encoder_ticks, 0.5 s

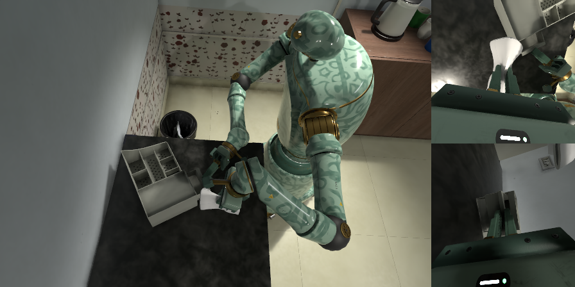R joints 67 -14 -91 79 -12 -46 1, 476 320 843, 58 80 -14, 9 11 99, 8. L joints -6 85 51 117 141 -128 62, 427 455 996, 27 -5 -96, -16 -99 0, 10. Torso joints 190. Camera 479 744 1795, -3 -52 -86, -100 -4 6
2814,1886,1014,2945,1909,1524,2059,8,1975,3021,2630,3382,3657,589,2752,10,190

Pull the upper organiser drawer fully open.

2738,1972,981,3178,1930,1357,2037,0,1974,3021,2630,3383,3655,589,2755,5,191
